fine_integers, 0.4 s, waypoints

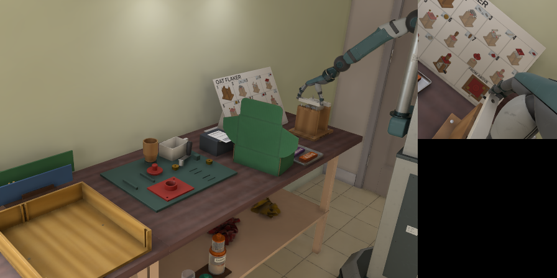R 8 614 987, -11 2 -99, 9 100 1, 96, tips 15 -18 120, 22 111 122, 4 110 124. Base. Camera -1854 -205 1613, 73 56 -40, 63 -78 5
795,61434,98658,-1351,-30303,-284,9600,1507,-1793,11987,2208,11071,12210,416,11020,12376,0,0,0

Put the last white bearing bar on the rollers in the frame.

780,61487,98074,-1476,-30248,-395,9600,1466,-1216,12144,2246,10081,12561,401,10582,12461,2,0,2
